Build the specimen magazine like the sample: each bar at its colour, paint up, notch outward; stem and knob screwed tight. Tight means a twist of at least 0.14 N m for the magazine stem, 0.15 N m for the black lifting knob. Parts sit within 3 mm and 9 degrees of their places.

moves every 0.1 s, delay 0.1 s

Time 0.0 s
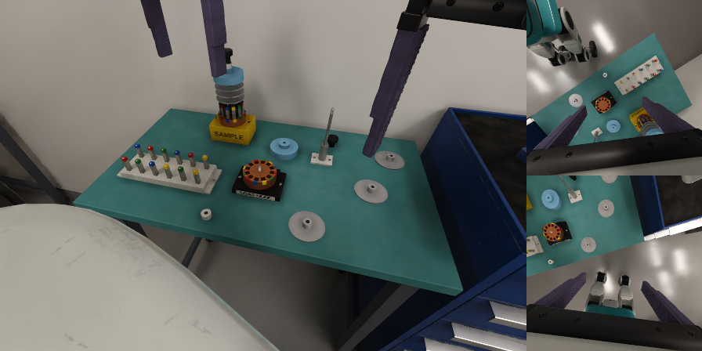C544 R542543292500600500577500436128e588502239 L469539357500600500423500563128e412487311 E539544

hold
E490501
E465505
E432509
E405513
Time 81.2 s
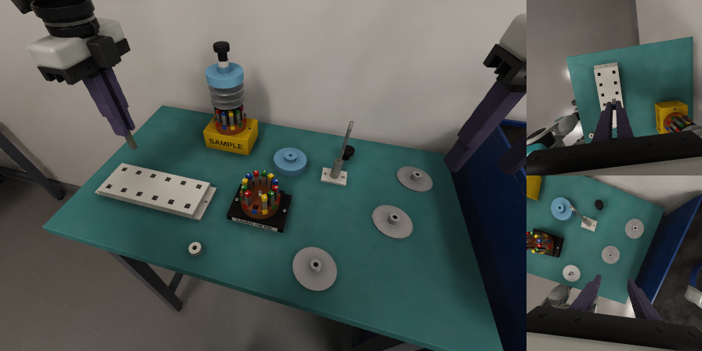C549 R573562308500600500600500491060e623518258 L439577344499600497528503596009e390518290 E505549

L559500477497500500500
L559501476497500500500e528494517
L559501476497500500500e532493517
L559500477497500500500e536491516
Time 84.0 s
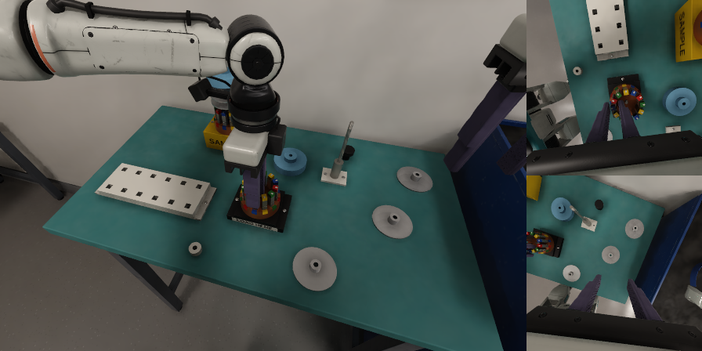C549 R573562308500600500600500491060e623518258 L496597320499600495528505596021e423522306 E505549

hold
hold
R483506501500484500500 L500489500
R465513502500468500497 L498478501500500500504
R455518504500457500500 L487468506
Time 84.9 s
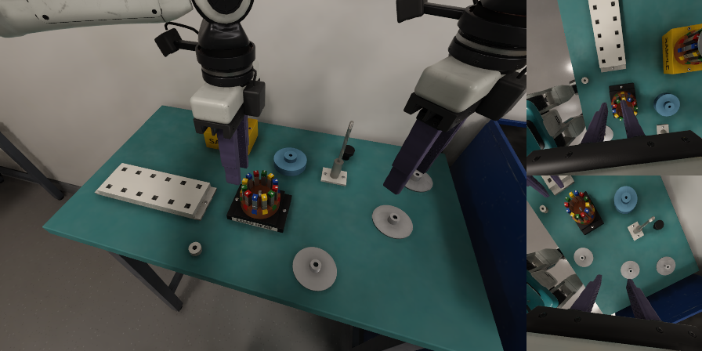C549 R548573312501600500568500573054e610520276 L483581326499600496528504596037e410514301 E505549

R469520521500448501500e474512524 L447484523501500500507
R479521527501448501500e478513519 L447484523
R489521533501448500497e481512515 L447484522501500501506
R501520541501449500500 L449485522501500501500
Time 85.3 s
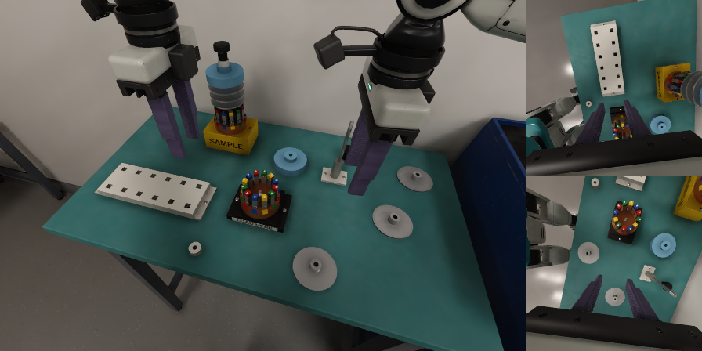C549 R536582322500600499496501600051e599526286 L459573336500600497528503596050e397514294 E505549

R510519547501451501500 L451485521501500500506
R515521549501453501500 L452485521501500500500
R517522549502454500500 L451485521501500501504
R515525538502465500500e487509507 L455486519501500501500e493496493
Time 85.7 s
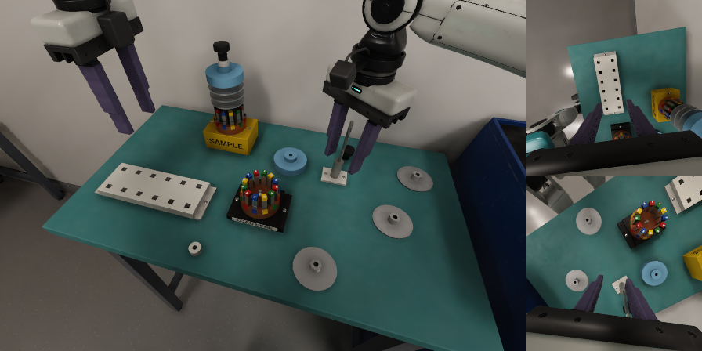C549 R540591342500600499430501571051e592532290 L438566346501600499528501596060e390515289 E505549

R509529522501480500500 L463488516e495496493
R505527509501492500500 L477492510501500501500e499497498
R503522503 L491498504501500501500
R502513502 L499500501
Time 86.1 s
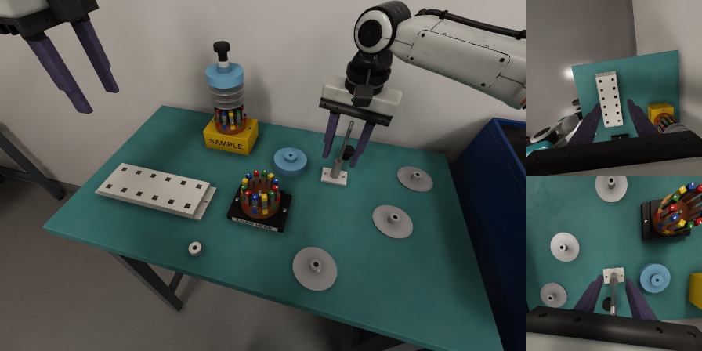C549 R543603350500600499413500549051e590537292 L424562351500600499528501596060e389514288 E505549

R501505500501500500500
hold
hold
R500500500500500500460
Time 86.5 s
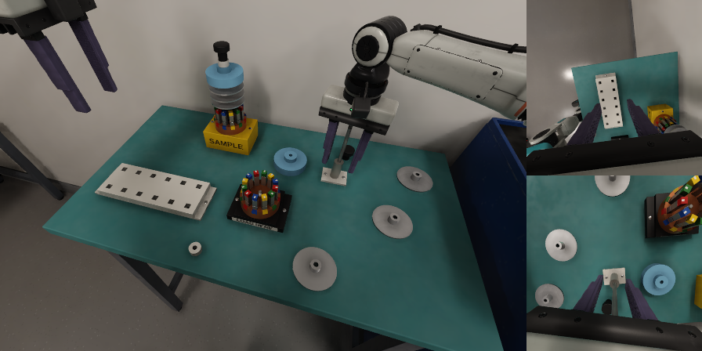C549 R544605350500600500413500549051e590537291 L424562352500600500528500596060e389514288 E505549

R500500500500500500460
R500500500500500500460 L500500500
R500500500500500500460
R500500500500500500472
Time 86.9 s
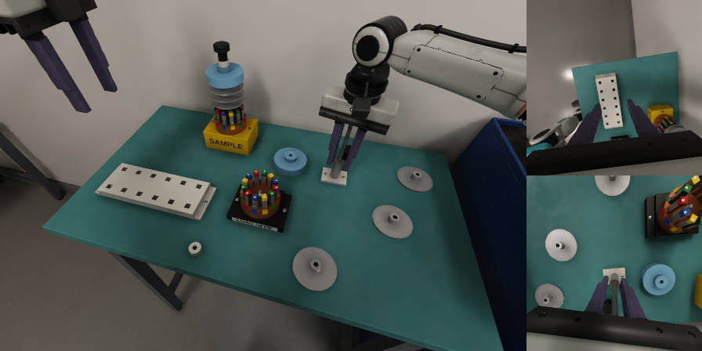C549 R543605350500600500413500549021e590537291 L424562352500600500528500596060e389514288 E505549

R500500500
hold
R500492500
R499482500
R490470495500491500500
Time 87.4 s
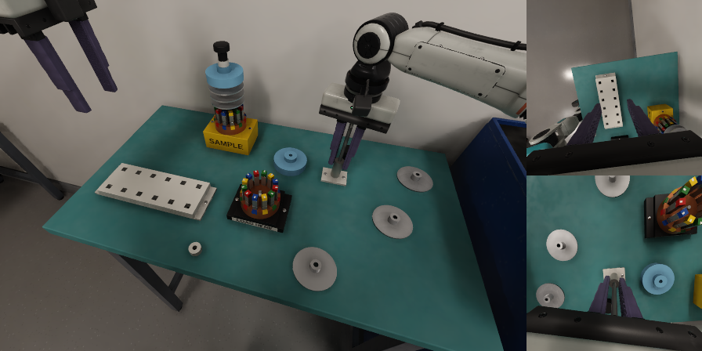C549 R543601350499600500413500549021e590536291 L424562352500600500528500596060e389514288 E505549

R476464487500479499500
R463466481500468499500
R454473477500460500500e481485506
R450478475500457500500e476486507
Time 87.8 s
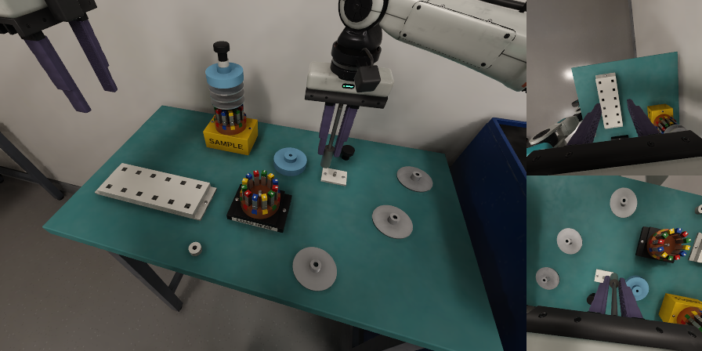C549 R529588343500600500400500506021e584529293 L424562352500600500528500596060e389514288 E505549

R450479474500456500500e473489507
R450479473499456500500e470489506
R451480474499456500500e468489505
R458491478500463501500
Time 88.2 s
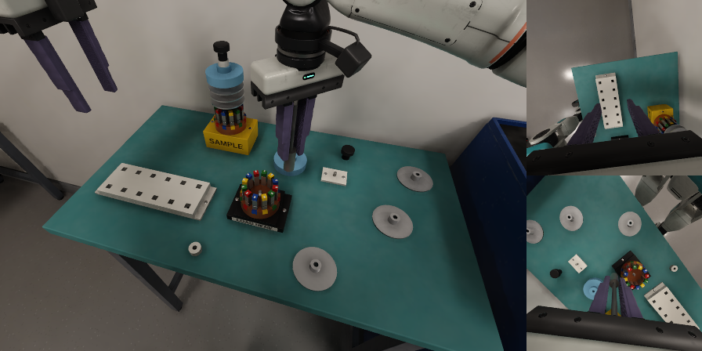C549 R507579332501600500418501443021e571524296 L424562352500600500528500596060e389514288 E505549

R469506484500473501500
R483516491499484500500
R493518498
R499518500
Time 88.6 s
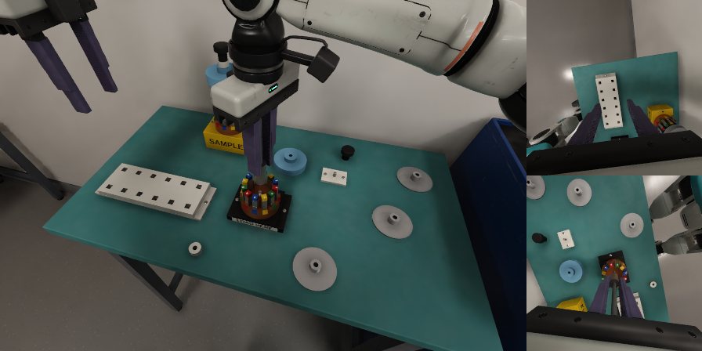C549 R498584327501600500437500423021e565527297 L424563352500600500528500596060e389514288 E505549

R501518500
R501518500
R500516500
R500511500
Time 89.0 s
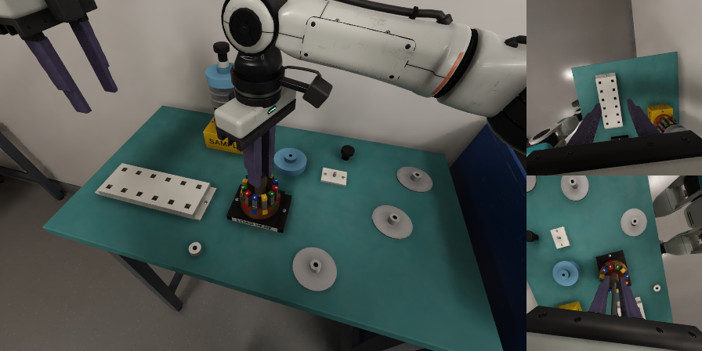C549 R498592327501600500436500423021e566532298 L424563352500600500528500596060e389514288 E505549

hold
hold
R500501500500524501500e501496500
R500501499501548501500
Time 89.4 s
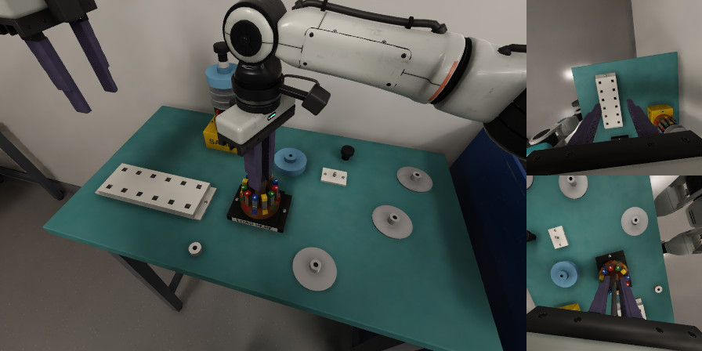C549 R498593327500600500426500433021e566531298 L424563352500600500528500596060e389514288 E505549

R500501499501557500500
R500501500500557500500
R499501500500557500500e499500500
R499501500500558500500
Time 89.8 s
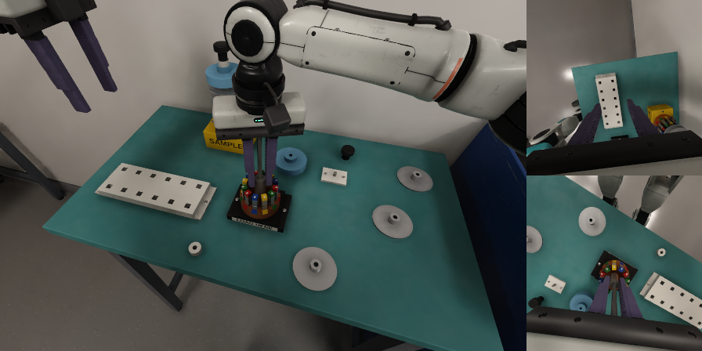C549 R498593327500600501401500512021e566531298 L424562352500600500528500596060e389514288 E505549

R499501500500558500500e501497499
R500501500500558501500
R500501500500557501500
R500501500500557500500e499497500
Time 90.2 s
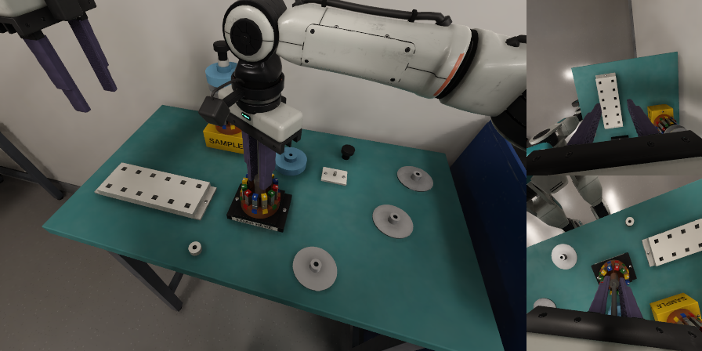C549 R498592327500600500445500584021e567530298 L424562352500600500528500596060e389514288 E505549

R500501500500558500500
R500501500500558500500
R500501500500557500500e499497500
R500501500500557501500
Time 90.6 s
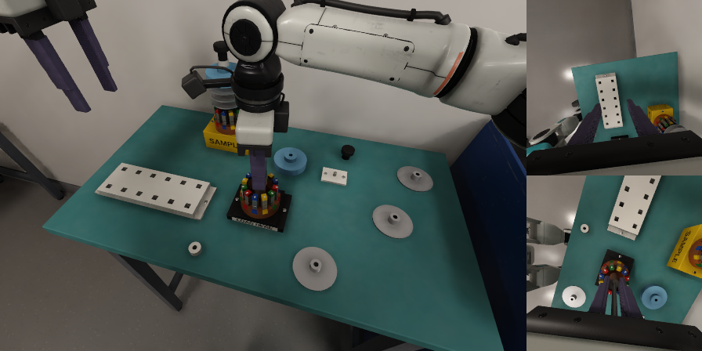C549 R497592328500600500529500596021e566529298 L424562352500600500528500596060e389514288 E505549

R500501500500558500500
R500501500500558500500
R500501500500558500500e502497499
R500501500500557500500
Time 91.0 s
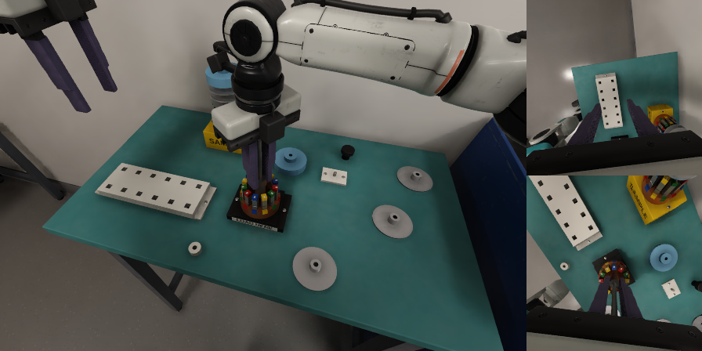C549 R498593328500600500592500539021e566528298 L424562352500600500528500596060e389514288 E505549

R500501500500557500500
R500501500500558500500e501495499
R500501500500558500500
R500501500500557500500
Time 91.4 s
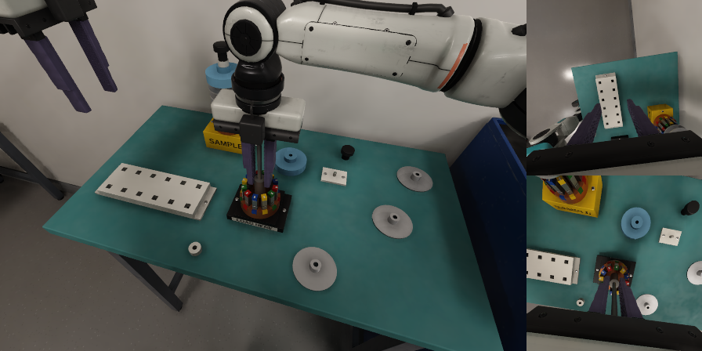C549 R498593328500600500589500455021e566527297 L424562352500600500528500596060e389514288 E505549

R500501500500557500500
R500501500500558500500e502496499
R500501499501558500500
R500501499501554500500
